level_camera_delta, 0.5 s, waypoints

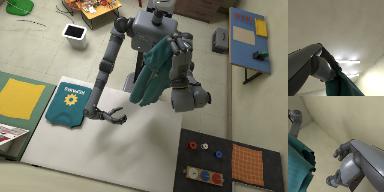R -11 1045 304, 89 -19 42, 34 -36 -87, 57, tips 17 10 124, 27 83 125, 6 83 124, -16 84 121. L 162 419 391, -30 3 95, 0 100 -4, 0, tips 10 -42 123, 23 -47 124, 6 -55 127, -13 -47 121. Base. Camera 1324, 12 92 38, 99 -13 0

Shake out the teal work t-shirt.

R526514498533494484501t500500500i500500501m500500500r500500500 L501500499500500500500t513460476i498522487m500517491r500499500 B500500500
